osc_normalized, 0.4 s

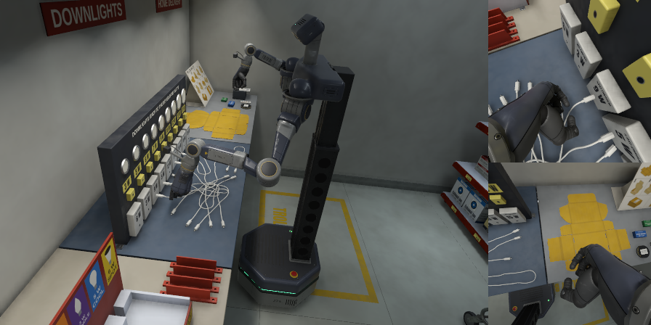R 356 -385 303, -27 51 -82, 69 -49 -53, 10, tips 17 29 106, 18 65 108, 6 43 75, -10 41 66, -21 39 59. L 557 373 70, 39 -45 -80, -3 -88 48, 10, tips 17 -29 106, 17 -65 108, 6 -44 73, -10 -41 63, -22 -40 57. Base. Camera 227 1400 850, 3 -86 -50, -99 -8 8

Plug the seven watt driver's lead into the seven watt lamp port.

[0.003, -0.003, -0.002, 0.000, 0.000, 0.000, 0.80, 0.000, 0.000, 0.000, 0.000, 0.000, 0.000, 0.000, 0.000, 0.000, 0.000, 0.000, 0.000, 0.000, 0.000, 0.000, 0.008, -0.525, 0.096, 0.355, -0.070, -0.087, 0.78, 0.000, 0.000, 0.000, 0.000, 0.000, 0.000, 0.000, 0.001, 0.009, 0.000, 0.008, 0.010, 0.000, 0.000, 0.000, 0.000, 0.000, 0.000]
